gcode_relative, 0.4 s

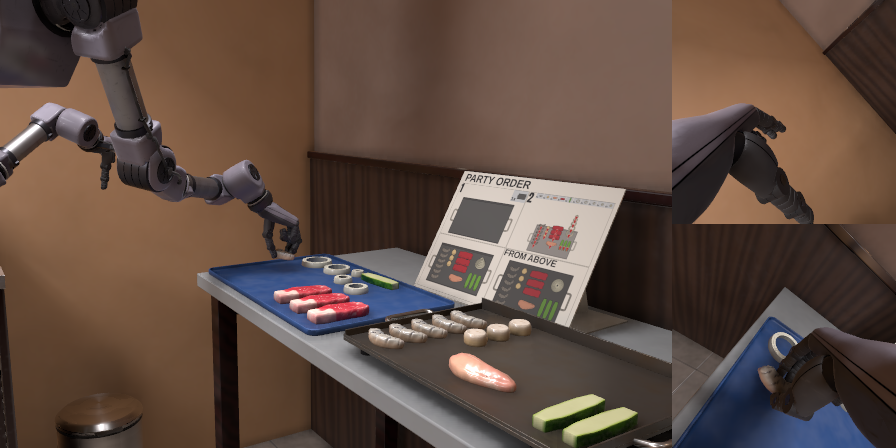R 606 -228 899, 0 1 -100, 81 -59 0, 19, tips 15 29 124, 22 63 125, 5 62 126, -11 40 60, -27 38 55. L 513 236 1088, 39 28 -88, -86 -23 -45, 96, tips 15 12 123, 26 -105 124, 5 -106 125, -16 -106 122, -40 -102 103. Base. Camera -803 -1081 1261, 88 44 -17, 44 -90 0

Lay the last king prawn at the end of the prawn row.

T1 G91 G1 X-0.6 Y0.4 Z36.5 A0.0 B0.0 C0.0 S4.1
T1 M100 (ring) -0.1 1.0 -0.5
T1 M100 (little) 0.0 1.0 -0.6
